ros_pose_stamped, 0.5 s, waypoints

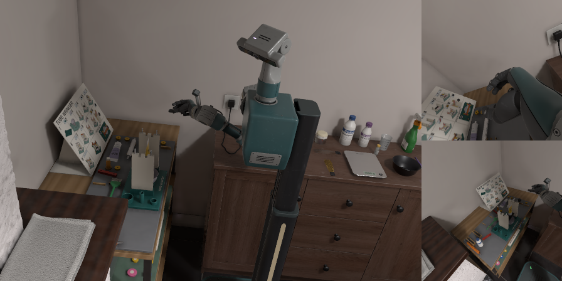R 398 -409 300, 90 -22 -38, -24 -97 0, 33, tips 15 22 125, 24 70 125, 6 71 126, -10 40 66, -21 39 60. Base. Camera 239 1293 1194, -1 -85 -52, -99 -5 10
pose: {position: {x: 0.3985, y: -0.4088, z: 0.3001}, orientation: {x: 0.825, y: -0.099, z: 0.552, w: 0.066}}
gripper: {position: 0.0333}
thumb: {thumb_x: 0.0147, thumb_y: 0.0223, thumb_z: 0.1247}
index: {index_x: 0.0238, index_y: 0.0704, index_z: 0.1254}
middle: {middle_x: 0.0063, middle_y: 0.0708, middle_z: 0.1255}
ring: {ring_x: -0.0098, ring_y: 0.0402, ring_z: 0.0660}
little: {little_x: -0.0213, little_y: 0.0393, little_z: 0.0597}
base: {forward: 0.0000, left: 0.0000, turn_left: 0.000}

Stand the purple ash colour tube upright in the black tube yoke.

pose: {position: {x: 0.4402, y: -0.3966, z: 0.2860}, orientation: {x: 0.870, y: -0.020, z: 0.488, w: 0.075}}
gripper: {position: 0.0421}
thumb: {thumb_x: 0.0147, thumb_y: 0.0183, thumb_z: 0.1247}
index: {index_x: 0.0238, index_y: 0.0755, index_z: 0.1254}
middle: {middle_x: 0.0063, middle_y: 0.0758, middle_z: 0.1256}
ring: {ring_x: -0.0099, ring_y: 0.0402, ring_z: 0.0654}
little: {little_x: -0.0211, little_y: 0.0394, little_z: 0.0597}
base: {forward: 0.0000, left: -0.0003, turn_left: 0.000}
